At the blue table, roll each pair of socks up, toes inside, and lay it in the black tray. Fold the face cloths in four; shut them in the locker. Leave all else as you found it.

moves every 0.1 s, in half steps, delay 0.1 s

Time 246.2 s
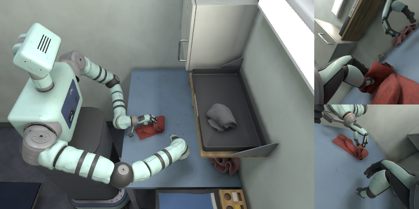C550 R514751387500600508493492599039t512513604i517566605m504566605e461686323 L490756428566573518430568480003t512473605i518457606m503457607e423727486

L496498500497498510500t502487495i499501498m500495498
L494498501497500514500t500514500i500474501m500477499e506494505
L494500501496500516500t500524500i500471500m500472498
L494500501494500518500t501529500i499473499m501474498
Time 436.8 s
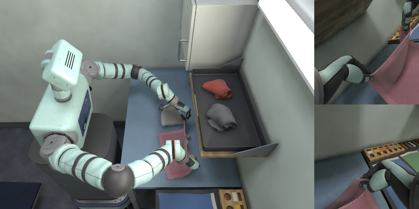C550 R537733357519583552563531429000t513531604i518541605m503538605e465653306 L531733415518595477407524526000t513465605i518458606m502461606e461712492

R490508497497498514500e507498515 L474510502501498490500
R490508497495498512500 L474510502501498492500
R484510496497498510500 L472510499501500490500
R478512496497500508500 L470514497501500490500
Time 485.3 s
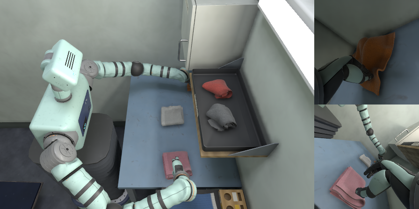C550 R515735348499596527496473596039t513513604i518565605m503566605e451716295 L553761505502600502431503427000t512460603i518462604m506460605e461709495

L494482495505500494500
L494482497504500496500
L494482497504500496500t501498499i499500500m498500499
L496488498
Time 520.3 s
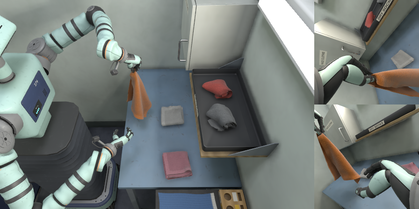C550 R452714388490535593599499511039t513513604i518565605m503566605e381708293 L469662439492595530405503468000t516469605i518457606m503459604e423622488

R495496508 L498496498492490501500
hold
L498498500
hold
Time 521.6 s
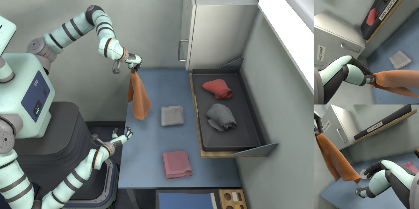C550 R452714389494535594600499507039t513513604i518565605m503566605e378711296 L470662438490596525407500463000t515469605i518457606m503459604e423621488

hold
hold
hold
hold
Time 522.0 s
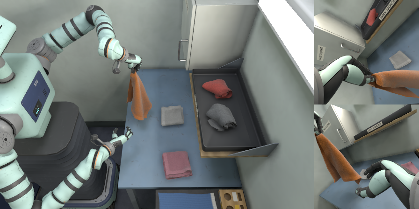C550 R452714389494535594600499507039t513513604i518565605m503566605e378711296 L469662438490596525407500463000t515469605i518457606m503459604e423621488

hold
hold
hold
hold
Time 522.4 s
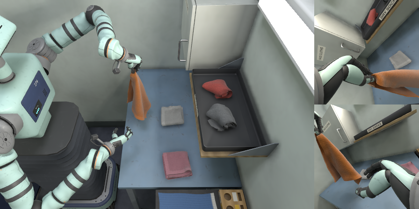C550 R452714389494535594600499507039t513513604i518565605m503566605e378711296 L470662438490596525407500463000t515469605i518457606m503459604e423621488

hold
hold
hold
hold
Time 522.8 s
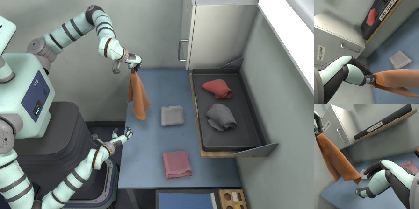C550 R452714389494535594600499507039t513513604i518565605m503566605e378711296 L470662438490596525407500463000t515469605i518457606m503459604e423621488

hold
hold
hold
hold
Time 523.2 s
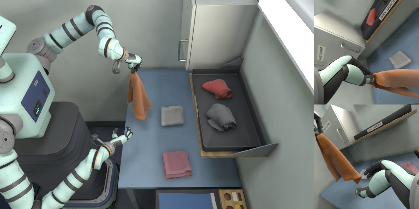C550 R452714389494535594600499507039t513513604i518565605m503566605e378711296 L469662438490596525407500463000t515469605i518457606m503459604e423621488

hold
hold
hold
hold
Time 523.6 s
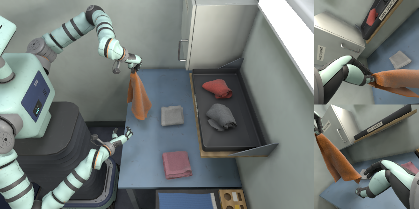C550 R452714389494535594600499507039t513513604i518565605m503566605e378711296 L469662438490596525407500463000t515469605i518457606m503459604e423621488

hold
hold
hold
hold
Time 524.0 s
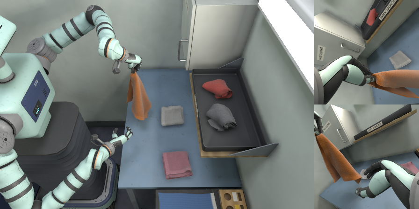C550 R452714389494535594600499507039t513513604i518565605m503566605e378711296 L469662438490596525407500463000t515469605i518457606m503459604e423621488

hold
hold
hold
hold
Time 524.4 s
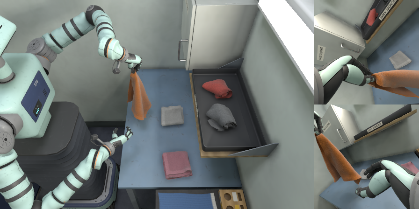C550 R452714389494535594600499507039t513513604i518565605m503566605e378711296 L469662438490596525407500463000t515469605i518457606m503459604e423621488

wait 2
R498496502e516480483
Re538450461
Re549436454
Re546436462
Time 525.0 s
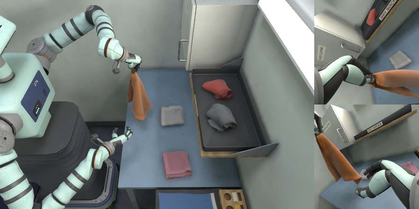C550 R452714390494535594600499507039t513513604i518565605m503566605e382706292 L469662438490596525407500463000t515469605i518457606m503459604e423621488

Re541444472
R496496500500500500500e536450479
Re532456485
Re529460491
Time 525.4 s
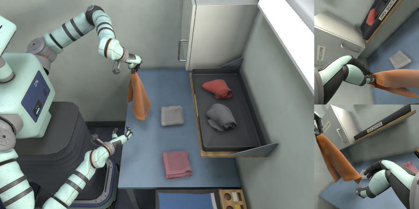C550 R451714389494534594600499507039t513513604i518565605m503566605e390694286 L470662438490596525407500463000t515469605i518457606m503459604e423621488

R498498504t500502500i500499500m500498500e527466494
R492498521500510500500m500499500e513504511
R486496543502520500500t500510499i500494499m500497499
R483494557502526500500t500503500i500497500m500497500
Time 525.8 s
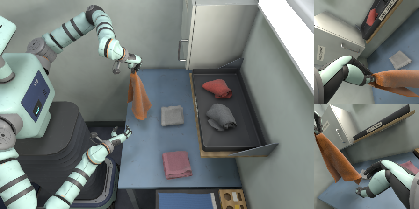C550 R451714392499534594600499502037t513514604i518565605m503564605e394690285 L470662438490596525407500463000t515469605i518457606m503459604e423621488

R482496561502528500500t500508499i500495500m500497500
R482496559502528500500t500498501i500501501m500500501
R482496559502528498500i500501500m500499500
R482496559502528498500i500501500e467570593
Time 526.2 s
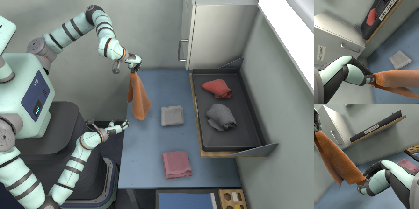C550 R448713405518532593598499481029t513520604i518561605m503562605e390707299 L469662438490596525407500463000t515469605i518457606m503459604e423621488

R482498559502528500500e467560597
R487498555502528500500e463550599
R493498550504528498500e463540595
R496498546504528498500e465530593
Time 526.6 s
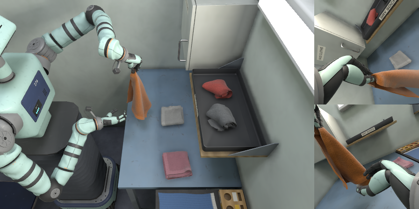C550 R446713417538531588592500461031t513517605i518561605m503561605e382721320 L470662438490596525407500463000t515469605i518457606m503459604e423621488

R498498546502528498500e469520592
R498498546502526498500
R498498544502526498500e482502583
R497496530502518498500e495498554
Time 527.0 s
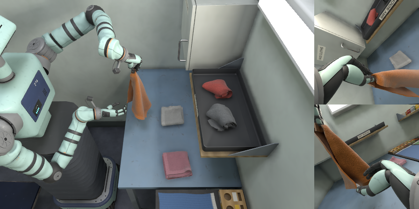C550 R447713428555528579582500443031t513517605i518561605m503561605e375725341 L469662438490596525407500463000t515469605i518457606m503459604e423621488

hold
hold
R498498496500500500500
hold
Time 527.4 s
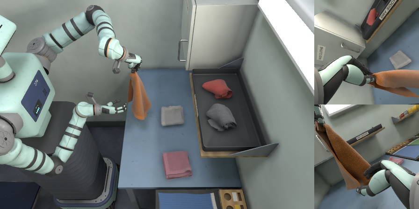C550 R447713430559527576579500438031t513517605i518561605m503561605e374725348 L470662438490596525407500463000t515469605i518457606m503459604e423621488

hold
hold
hold
hold
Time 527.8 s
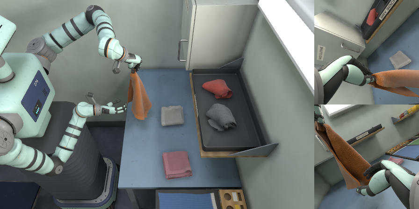C550 R447713430560527576579500438031t513517605i518561605m503561605e374725348 L469662438490596525407500463000t515469605i518457606m503459604e423621488

hold
hold
hold
hold
